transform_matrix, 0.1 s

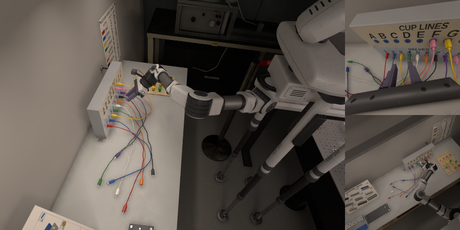R 895 -82 987, 69 21 -69, 29 -96 -1, 29. Base. Camera 645 717 1760, 0 -67 -74, -99 -9 9
matrix: 0.666 0.287 0.688 0.895 0.195 -0.958 0.211 -0.082 0.720 -0.006 -0.694 0.987; gripper: 0.029
base: 0.000 0.000 0.000

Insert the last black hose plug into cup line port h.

matrix: 0.628 0.448 0.636 0.875 0.311 -0.894 0.322 -0.050 0.713 -0.004 -0.701 0.975
